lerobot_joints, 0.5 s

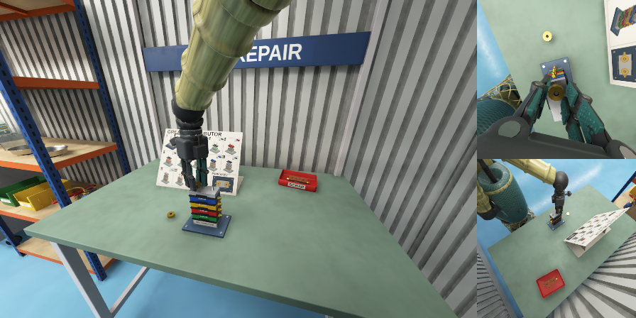R joints 167 -11 29 99 5 -64 165, 600 123 173, -1 1 -100, 70 -72 -1, 29. Torso joints 409. Base. Camera 143 -3 435, 93 -2 -38, -3 -100 0
{"j1.pos": 167.1, "j2.pos": -11.5, "j3.pos": 29.3, "j4.pos": 99.3, "j5.pos": 4.5, "j6.pos": -64.2, "j7.pos": 164.9, "grip.pos": 26, "t1.pos": 408.9, "forward.pos": 0.0, "left.pos": 0.0, "turn_left.pos": 0.0}

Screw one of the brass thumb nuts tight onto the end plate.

{"j1.pos": 164.1, "j2.pos": -6.7, "j3.pos": 34.2, "j4.pos": 99.1, "j5.pos": -3.4, "j6.pos": -64.5, "j7.pos": 147.7, "grip.pos": 30, "t1.pos": 408.0, "forward.pos": 0.0, "left.pos": 0.1, "turn_left.pos": 0.0}
